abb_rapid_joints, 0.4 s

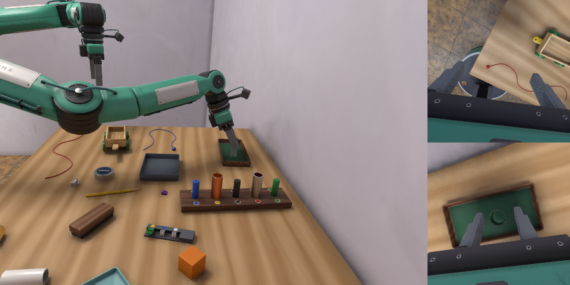R joints 68 30 -49 49 -140 77 -141, 855 -434 852, 38 -22 -90, -47 -88 1, 50. L joints 100 13 -90 100 -80 91 -92, 498 -53 990, 0 0 -100, 0 -100 0, 110. Torso joints 563. Camera 365 -1128 1208, 47 79 -39, 87 -48 8
T_ROB_R: MoveAbsJ [68.3,29.6,-49.5,48.6,-140.4,77.5,-141.3], vmax, fine, tool0;
T_ROB_R: g_MoveTo 49.6;
T_ROB_L: MoveAbsJ [100.2,12.6,-89.7,100.2,-79.9,90.8,-92.2], vmax, fine, tool0;
T_ROB_L: g_MoveTo 110.0;
Set_torso [562.8];

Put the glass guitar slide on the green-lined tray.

T_ROB_R: MoveAbsJ [69.4,33.1,-48.6,59.6,-139.3,86.2,-137.7], vmax, fine, tool0;
T_ROB_R: g_MoveTo 89.5;
T_ROB_L: MoveAbsJ [100.2,12.6,-89.7,100.2,-79.9,90.8,-92.3], vmax, fine, tool0;
